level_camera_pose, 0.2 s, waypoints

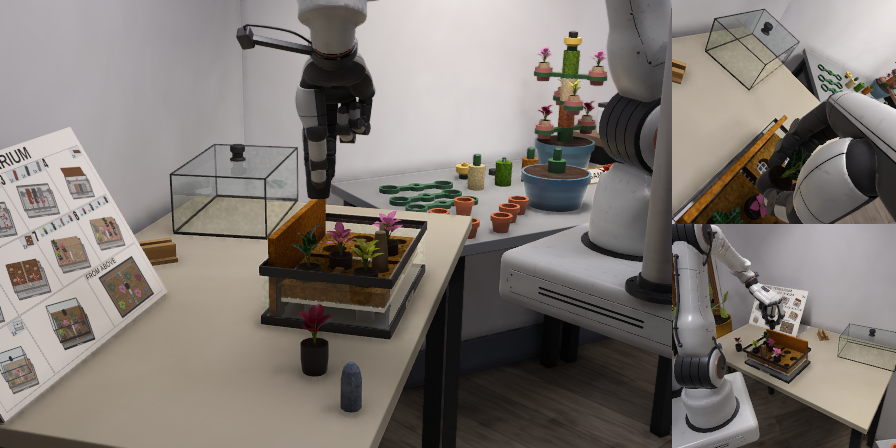R -24 310 1258, 0 100 -1, 2 1 100, 25, tips 22 43 176, 34 89 178, 9 89 177, -14 61 80, -31 59 72. Base. Camera 526, 0 30 95, 100 0 0
R494578564500600499502501600025t500500500i500500500m500500500r500500500l500500500 B500500500

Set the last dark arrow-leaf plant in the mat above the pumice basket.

R497582575501600500512500599010t501507498i499495499m500498499l501500500
